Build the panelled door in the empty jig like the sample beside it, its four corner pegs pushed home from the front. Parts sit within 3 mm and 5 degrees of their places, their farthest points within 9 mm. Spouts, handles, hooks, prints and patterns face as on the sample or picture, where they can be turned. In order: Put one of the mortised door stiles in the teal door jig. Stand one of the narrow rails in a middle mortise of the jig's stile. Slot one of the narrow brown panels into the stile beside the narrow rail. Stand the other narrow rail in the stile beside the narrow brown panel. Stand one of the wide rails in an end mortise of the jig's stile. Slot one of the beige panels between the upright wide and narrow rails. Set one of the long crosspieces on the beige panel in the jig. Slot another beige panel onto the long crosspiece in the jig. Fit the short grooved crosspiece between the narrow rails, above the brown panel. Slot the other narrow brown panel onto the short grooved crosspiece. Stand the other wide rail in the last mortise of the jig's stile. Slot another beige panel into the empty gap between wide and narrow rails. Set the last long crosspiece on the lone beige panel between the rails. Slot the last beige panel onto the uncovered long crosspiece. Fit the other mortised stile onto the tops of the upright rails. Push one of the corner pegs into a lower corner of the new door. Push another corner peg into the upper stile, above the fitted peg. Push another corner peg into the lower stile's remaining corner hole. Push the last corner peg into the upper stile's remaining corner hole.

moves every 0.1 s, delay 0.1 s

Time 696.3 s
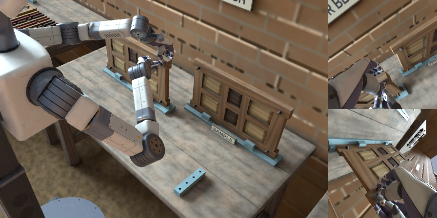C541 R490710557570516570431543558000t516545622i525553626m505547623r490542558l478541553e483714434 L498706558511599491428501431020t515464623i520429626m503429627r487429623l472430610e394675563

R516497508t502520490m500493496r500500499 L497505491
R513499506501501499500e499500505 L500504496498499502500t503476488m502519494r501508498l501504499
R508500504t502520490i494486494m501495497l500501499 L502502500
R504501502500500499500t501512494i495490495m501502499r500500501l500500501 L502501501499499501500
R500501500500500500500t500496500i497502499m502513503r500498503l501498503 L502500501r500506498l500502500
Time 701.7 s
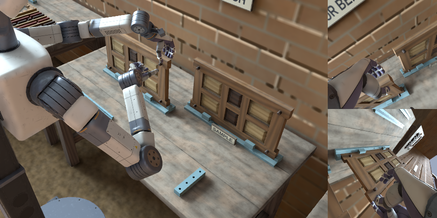C541 R482709540569516570431543558049t514515624i524579625m506579625r490540566l479539559e481716419 L498701560510599490429500430043t515482625i521424626m504424626r487424622l473422609e395673563

R504507469 L476475486
R502505481 L466478480i500499500
R502502492 L462480478
L466484480
R500500500 L475488485
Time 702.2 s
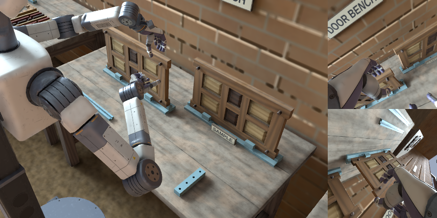C541 R484712527569516570431543558050t514514624i524579625m506579625r490540566l479539559e481712403 L486690553510599490429500430050t515486625i521421626m504421626r487420622l473418609e390670568

L484493490
L492496495
L497499498
hold
hold
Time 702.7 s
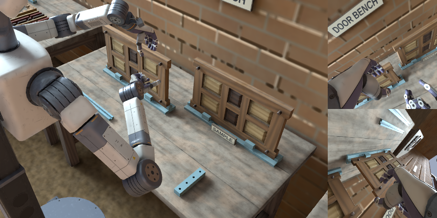C541 R484712527570516570431543558050t514514624i524579625m506579625r490540566l479539559e481712403 L479686548510599490429500430050t515486625i521421625m504421626r487420622l473418609e387670570

hold
hold
R501501499 L501501500
hold
hold
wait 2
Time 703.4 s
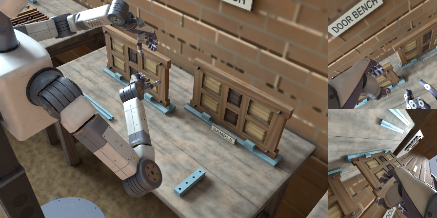C541 R484712527570516570431543558050t514514624i524579625m506579625r490540566l479539559e481712403 L479686548510599490429500430050t515486625i521421625m504421626r487420622l473418609e387670570

hold
hold
hold
hold
hold
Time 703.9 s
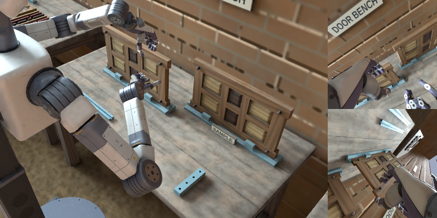C541 R484712527570516570431543558050t514514624i524579625m506579625r490540566l479539559e481712403 L479686548510599490429500430050t515486625i521421625m504421626r487420622l473418609e387670570

done
